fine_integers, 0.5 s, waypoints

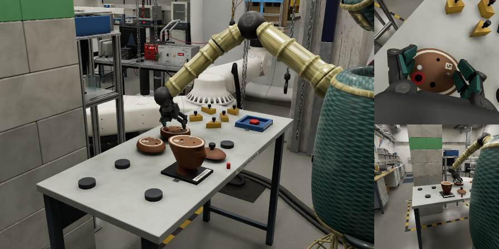R 851 -440 74, 2 -65 -76, -100 -2 0, 91. Base. Camera 228 1158 686, 31 -89 -34, -94 -33 1
85116,-43978,7389,18348,-17941,6797,9135,0,0,0

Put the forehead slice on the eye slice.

85058,-43969,6859,18356,-17944,6824,9133,-4,0,2
